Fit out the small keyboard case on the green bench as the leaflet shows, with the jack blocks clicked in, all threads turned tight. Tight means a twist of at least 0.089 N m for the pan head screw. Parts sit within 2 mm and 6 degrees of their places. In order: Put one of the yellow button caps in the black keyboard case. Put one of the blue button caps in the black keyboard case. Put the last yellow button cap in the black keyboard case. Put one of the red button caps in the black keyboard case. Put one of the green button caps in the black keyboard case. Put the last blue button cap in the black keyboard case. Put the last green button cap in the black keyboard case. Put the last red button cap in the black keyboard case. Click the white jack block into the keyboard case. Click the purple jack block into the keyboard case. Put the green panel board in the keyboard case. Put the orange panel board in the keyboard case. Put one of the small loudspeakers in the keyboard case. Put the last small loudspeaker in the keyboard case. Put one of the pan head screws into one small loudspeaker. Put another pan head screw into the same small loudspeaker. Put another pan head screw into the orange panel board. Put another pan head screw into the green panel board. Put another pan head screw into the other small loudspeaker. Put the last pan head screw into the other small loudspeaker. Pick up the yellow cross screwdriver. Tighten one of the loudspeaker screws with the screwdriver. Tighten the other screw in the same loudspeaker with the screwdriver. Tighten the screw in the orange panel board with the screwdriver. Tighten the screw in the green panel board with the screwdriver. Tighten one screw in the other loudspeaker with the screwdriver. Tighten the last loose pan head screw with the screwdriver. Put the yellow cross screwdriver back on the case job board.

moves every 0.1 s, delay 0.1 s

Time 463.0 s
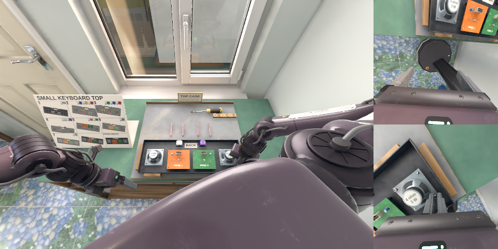C555 R558676310500600500574500433008e611554293 L436646275535593490594465501110e373547228 E470555

R499500498499553500500
R499500498500554500500
R499500498500554500500
R499500498499554500500
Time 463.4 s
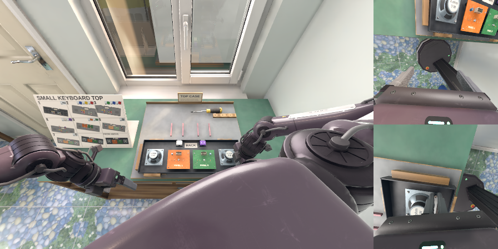C555 R558677310500600500502500400008e610554294 L436646276535593490594465501110e373547228 E470555

R499500498499553501500
R500500498500553501500
R500500498500554500500
R500500498499550500500
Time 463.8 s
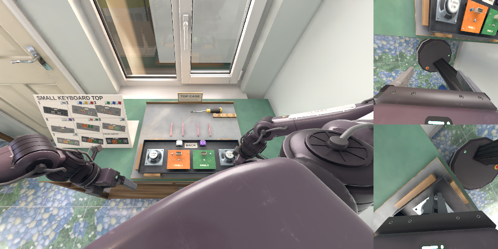C555 R558677310500600500429500430008e611554294 L436646275535593490594465501110e373547228 E470555

R499500498499531500500
hold
hold
hold
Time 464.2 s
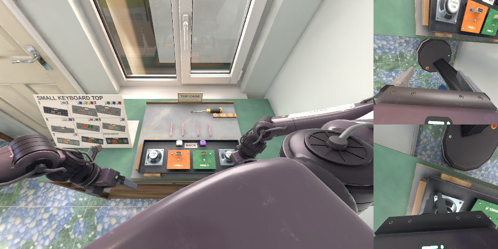C555 R558677310500600500408500461008e610554294 L436646275535593490594465501110e373547228 E470555

R499500498500500500510
R500500498500500500506
hold
hold
R499499500
